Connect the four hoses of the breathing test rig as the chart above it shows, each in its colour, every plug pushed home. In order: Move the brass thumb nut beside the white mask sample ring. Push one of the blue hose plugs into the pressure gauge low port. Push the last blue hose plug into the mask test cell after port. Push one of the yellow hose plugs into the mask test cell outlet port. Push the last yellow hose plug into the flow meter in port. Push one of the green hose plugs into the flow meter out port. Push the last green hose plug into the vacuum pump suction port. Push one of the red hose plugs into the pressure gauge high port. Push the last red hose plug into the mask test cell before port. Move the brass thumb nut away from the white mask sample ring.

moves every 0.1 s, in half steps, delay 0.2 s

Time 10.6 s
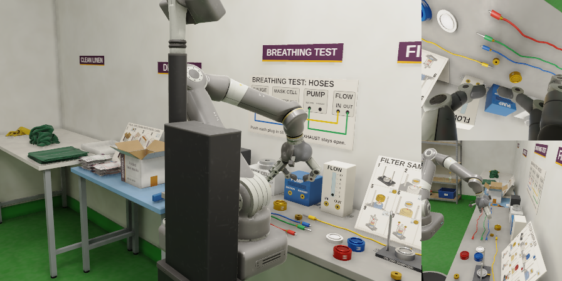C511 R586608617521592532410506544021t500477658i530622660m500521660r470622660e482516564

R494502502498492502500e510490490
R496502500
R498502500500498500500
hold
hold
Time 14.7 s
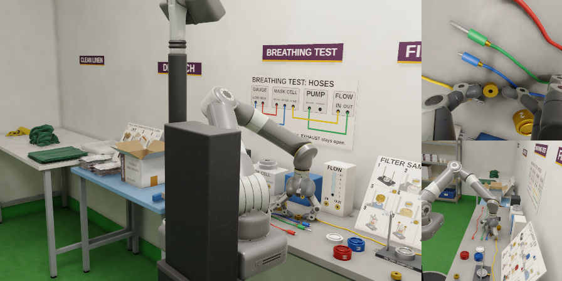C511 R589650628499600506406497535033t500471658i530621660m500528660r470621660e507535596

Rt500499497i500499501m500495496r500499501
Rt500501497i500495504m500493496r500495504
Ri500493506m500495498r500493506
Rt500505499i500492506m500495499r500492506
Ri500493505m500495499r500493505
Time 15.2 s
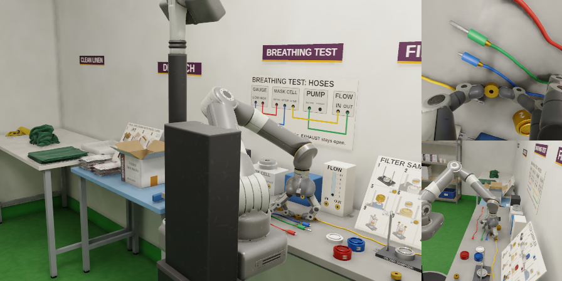C511 R589650628499600506406497535026t500474657i530619662m500523659r470619662e507535596

Ri500495503r500495503
Rt500505499m500494498
R500492498m500493498r500501499
R500484494500500498500
R500476484i500502498
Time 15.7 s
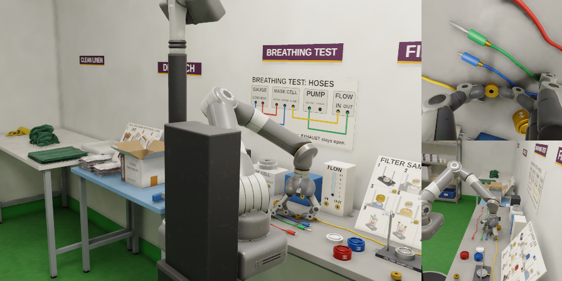C511 R589650628499600506406497535023t500475657i530608670m500522659r470606672e507535596

R501470470
R499476442t500505498m500493497e486478480
R500488418
R500496406
R500500400
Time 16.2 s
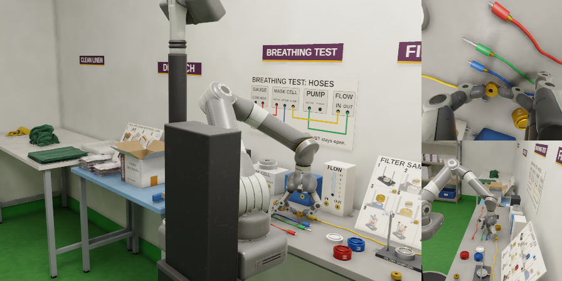C511 R589644620500600506406497535022t500476658i530602674m500521660r470603673e505530591

R500500400
R500498400
R500500400
R500502402e508488490
R500508410
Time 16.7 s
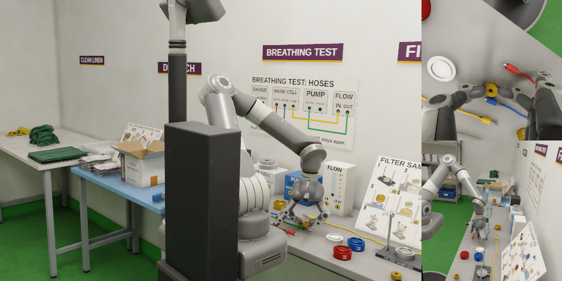C511 R589644593500600507406497535022t500476658i530602674m500521660r470603673e505523585

R499514424
R499522446
R499526466
R500522482
R500512494t500504498i500505497m500495498r500504497
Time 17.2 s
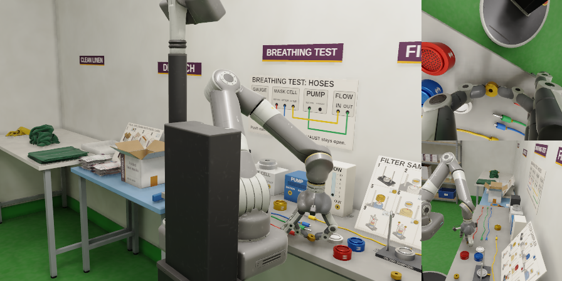C511 R588647571499600507406497535022t500476658i530602674m500521660r470603673e510520583

R500506498t500501500i500502499m500497499r500502499
R500506500t500498501i500501500m500499500r500501500
Rt500497501m500501500
Rt500495501m500503500r500499501
Rt500495501i500498501m500505500r500502499
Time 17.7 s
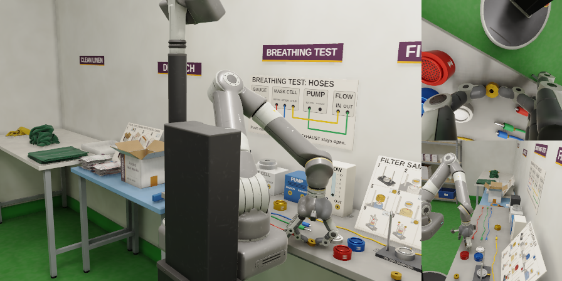C511 R588649569500600506406497535022t500477657i530603673m500523660r470603674e512521585

Rt500490501i500511493m500509500r500510493
Rt500492500i500517488m500507500r500511492
Rt500495500r500520485
Ri500510492r500511492
Ri500509492r500507495
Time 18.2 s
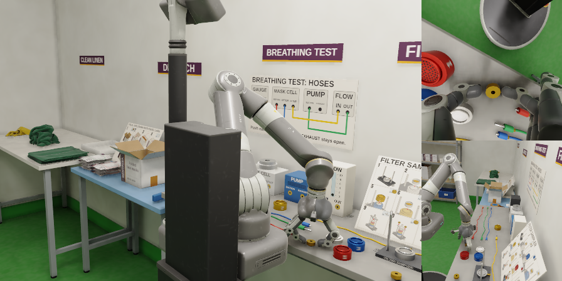C511 R588650569499600506406497535036t500469658i530607671m500529660r470607671e513521585

R500490500i500509492r500505496
R502478500i500508493r500505495
R504460500500500498500i500506494r500506495
R512444498500498496500t500506500m500496500
R524434496502494492500m500489500
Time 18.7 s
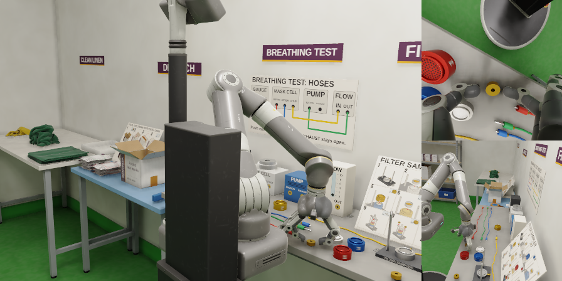C511 R588648569500600506406497535042t500466658i530620661m500532660r470621661e511520584

R540428495504490486500
R552422495506488482500t500504500m500495500
R560418495506486478500m500497500
R562420493506484478500t500503500
R562420495508484478500t500503500
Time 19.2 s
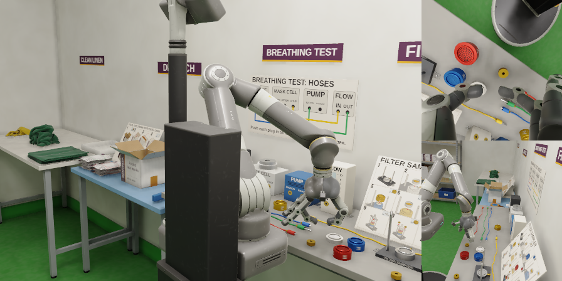C511 R597629568509599510404506528027t500472658i530619662m500522660r470623658e504515576

R562424493508486478500t500500499
R556430493506488478500t500502499i500504496m500496499r500500499
R542448497504490484500t500503500i500505495m500500501r500501498
R526468498502494490500t500502499m500498499r500501499
R514486498t500502500m500502500
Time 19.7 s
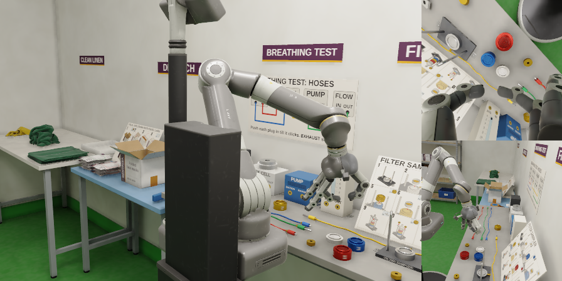C511 R613608567527594519404524516023t500474658i530619662m500520660r470623659e503511570

Rr500503497
Rr500505496
hold
hold
Rr500504496 B500500503
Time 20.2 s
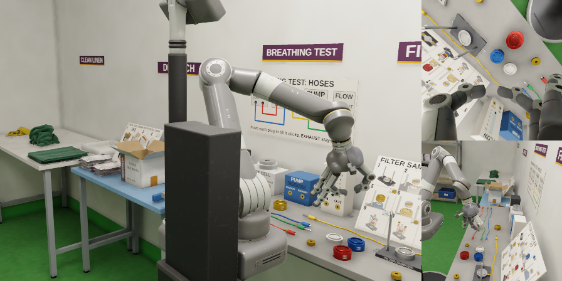C511 R617603566530593521405528513021t500477658i530619662m500521660r470620661e503511569

B500500509
B500500516
Rr500504496 B499500522
B499500529
R498498500 B499500535
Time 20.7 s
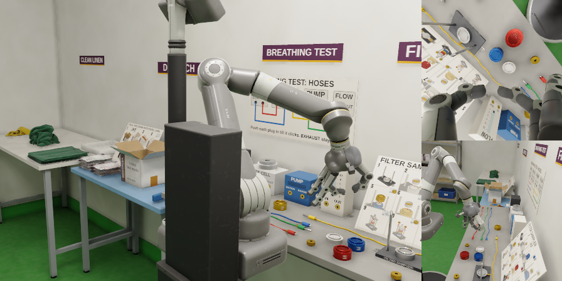C511 R616603569530593522405528511021t500477658i530619662m500521660r470622660e502511569

B499500540
B499500545
R500500500 B499500551
B499500556
B499500561
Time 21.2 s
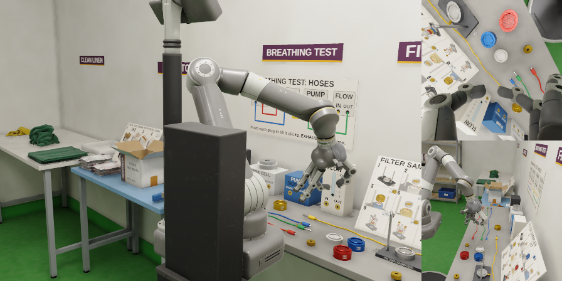C511 R606603582526593526404528498021t500477658i530619662m500521660r470622660e493511567

B499500565
B499500569
B499500572
R498500500 B498500576
R498500500502498500500 B498500578
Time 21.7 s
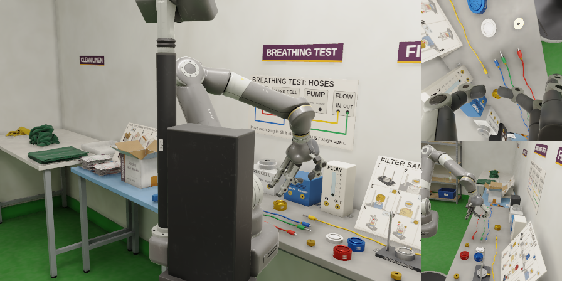C511 R587603600521593530407528478021t500477658i530619662m500521660r470622660e479511560

B498500580
R502500500500500500500 B498500582
B498500583
B499500583
R500500500 B499500583
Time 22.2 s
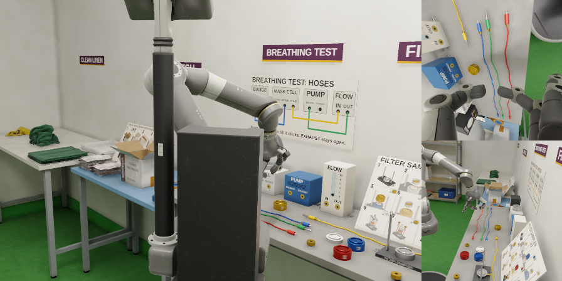C511 R553603619509593536419528448021t500477658i530619662m500521660r470622660e464511546

B498500583
B498500583
B498500582
B498500579
B498500577
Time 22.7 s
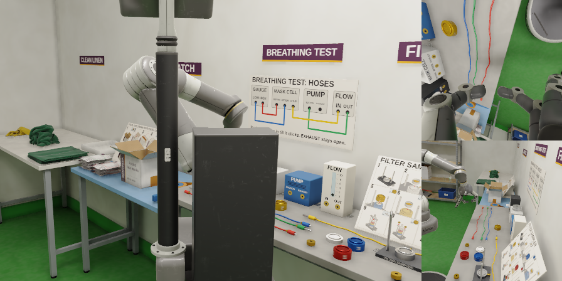C511 R515603625498593537440528425021t500477658i530619662m500521660r470622660e454511528

B499500575
B499500571
B498500566
B498500563
B499500559
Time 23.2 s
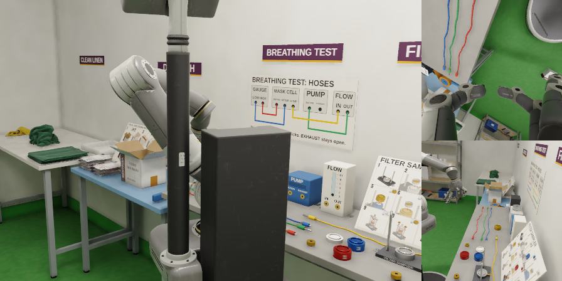C511 R481603620487593535464528411021t500477658i530619662m500521660r470622660e450511510

B499500554
R502500502 B499500549
B499500543
B499500537
B499500531
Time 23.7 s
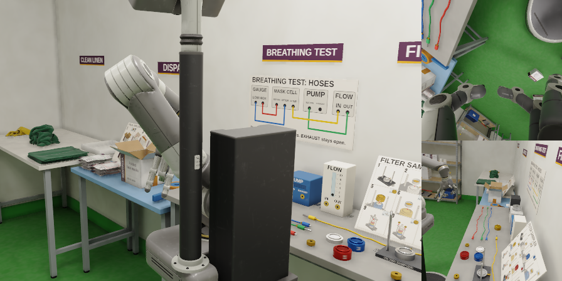C511 R457603610480593531484528405021t500477658i530619662m500521660r470622660e451511496

B500500526
B500500519
B499500513
R502500502 B499500506
B504500502
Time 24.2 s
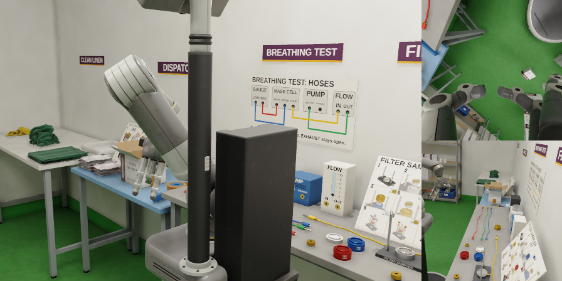C511 R445603603476593529495528404021t500477658i530619662m500521660r470622660e452511489

B514500500
B527500499
B539500498
B549500499
B556500499
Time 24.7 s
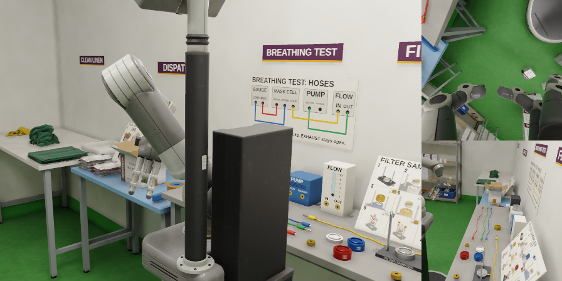C511 R442603605476593528496528404021t500477658i530619662m500521660r470622659e449511493

B560500499
B561500499
B558500500
B552500500
B543500500
